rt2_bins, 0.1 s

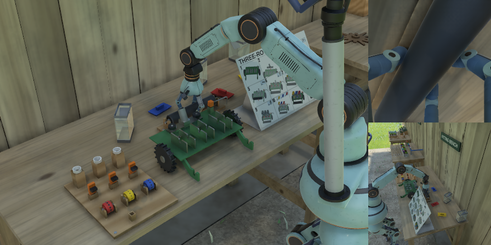R 598 -67 27, 6 -1 -100, 97 -26 6, 50, tips 0 -37 146, 25 18 145, -25 18 145. Base. Camera -376 1295 1054, 50 -67 -55, -82 -58 -4

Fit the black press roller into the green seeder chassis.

0 127 130 141 128 128 128 192 128 128 128 128 128 128 128 128 128 128 128 128
